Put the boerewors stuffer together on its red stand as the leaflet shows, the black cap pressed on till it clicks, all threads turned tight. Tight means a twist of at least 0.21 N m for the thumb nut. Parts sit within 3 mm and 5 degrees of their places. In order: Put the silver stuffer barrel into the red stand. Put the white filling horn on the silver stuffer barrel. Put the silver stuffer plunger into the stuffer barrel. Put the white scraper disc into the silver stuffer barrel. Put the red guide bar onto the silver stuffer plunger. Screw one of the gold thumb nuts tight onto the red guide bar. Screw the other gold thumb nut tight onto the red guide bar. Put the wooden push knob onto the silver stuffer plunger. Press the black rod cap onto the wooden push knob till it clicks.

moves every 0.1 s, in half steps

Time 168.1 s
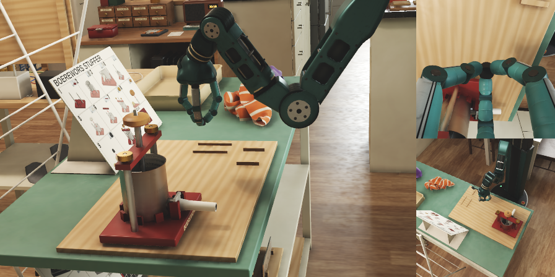C519 R486613606500600500581500441013t500486650i514508651m487507651e543605592

R456450422500482500500
R455448420498482501500
R456450422498482501500
R457450423500482500500
R457448423500482500500
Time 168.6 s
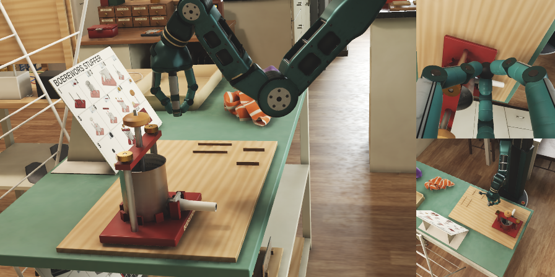C519 R472598582501600501591500458013t500486650i514508651m487507651e529594581

R456446422498480501500
R457446423498482501500
R459446422498482501500
R459446422498482501500
R458450425499482503500
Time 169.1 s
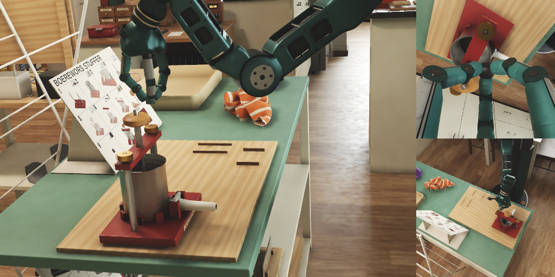C519 R460583561501600500597499474013t500486650i514508651m487507651e518578569

R463464434501484502500
R472482449500488500500
R485502471498494501500
R494514490
R500514500
